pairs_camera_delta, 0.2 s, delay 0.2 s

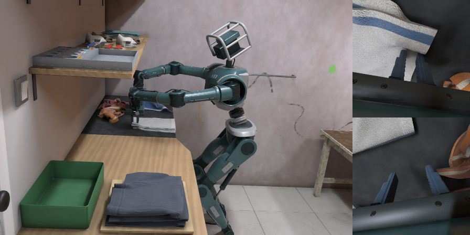R -260 -78 2254, -7 95 31, -100 -5 -6, 55. L -258 32 2096, -7 79 61, -100 -5 -6, 20. Base. Camera 1516, 6 -95 -31

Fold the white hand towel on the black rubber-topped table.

R: position x=+0 y=+0 z=+0 | L: position x=+1 y=+12 z=-37 rotation rx=-0.1 ry=+0.1 rz=-0.1 | base forward=+0 left=+0 turn_left=+0.0
